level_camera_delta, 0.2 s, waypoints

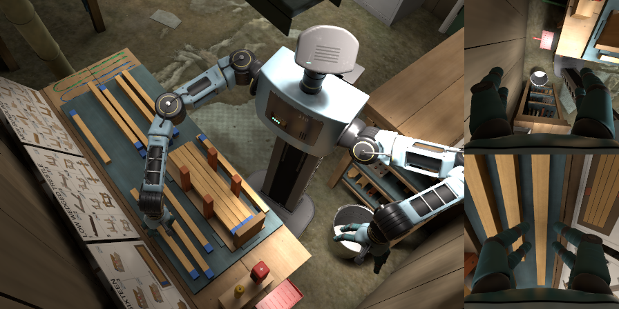R -191 1335 460, 0 100 0, -78 0 -63, 34, tips 19 -25 131, 19 25 131, -19 25 131, -19 -25 131. L 410 1042 301, 0 100 0, -75 0 66, 112, tips 19 66 131, 19 -66 131, -19 -66 131, -19 66 131. Base. Camera 1414, 4 87 50, 100 -5 0

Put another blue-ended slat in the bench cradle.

R500519500500498501499t500500499i500501500m500501500 L500500500501500500500i500500500m500500500r500500500 B500500500
